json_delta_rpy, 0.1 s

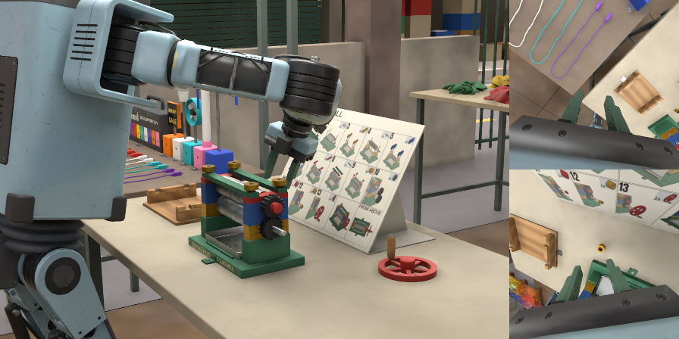R 422 -228 130, -11 35 -93, 24 -90 -36, 44. L 400 361 319, 0 0 -100, 26 -96 0, 38. Base. Camera -761 -1410 544, 67 71 -23, 73 -69 -2

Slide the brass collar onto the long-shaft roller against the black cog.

{"right": {"position": {"x": -0.1, "y": 0.4, "z": -3.1}, "rotation": {"roll": 0.0, "pitch": -2.1, "yaw": 3.5}}}
